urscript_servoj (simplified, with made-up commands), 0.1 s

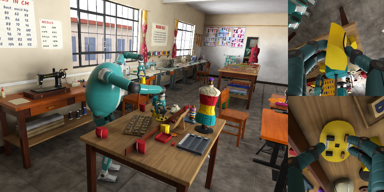R joints 78 51 -71 83 85 -76 -97, 535 -173 850, 3 11 -99, -82 58 4, 41, tips 0 -28 144, 12 28 146, -12 31 146. L joints 89 120 -64 137 119 -75 -104, 292 331 1071, 14 -17 -98, 80 60 1, 29, tips 0 23 145, 12 -21 146, -12 -24 146. Torso joints 473. Base. Camera 534 -1878 1492, -9 96 -27, 99 11 5
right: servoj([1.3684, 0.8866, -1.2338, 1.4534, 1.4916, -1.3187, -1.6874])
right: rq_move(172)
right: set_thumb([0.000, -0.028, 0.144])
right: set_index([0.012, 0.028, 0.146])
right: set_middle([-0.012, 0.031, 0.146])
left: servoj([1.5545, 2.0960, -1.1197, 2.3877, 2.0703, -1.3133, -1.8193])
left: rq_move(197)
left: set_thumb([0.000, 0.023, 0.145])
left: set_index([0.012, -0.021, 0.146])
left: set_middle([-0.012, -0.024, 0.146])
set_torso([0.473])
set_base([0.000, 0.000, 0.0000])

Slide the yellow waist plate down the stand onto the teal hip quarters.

right: servoj([1.3627, 0.8971, -1.2485, 1.5271, 1.4342, -1.2980, -1.6067])
right: rq_move(135)
right: set_thumb([0.000, -0.040, 0.146])
right: set_index([0.012, 0.039, 0.147])
right: set_middle([-0.012, 0.039, 0.147])
left: rq_move(227)
left: set_thumb([0.000, 0.008, 0.140])
left: set_index([0.012, -0.011, 0.143])
left: set_middle([-0.012, -0.010, 0.142])
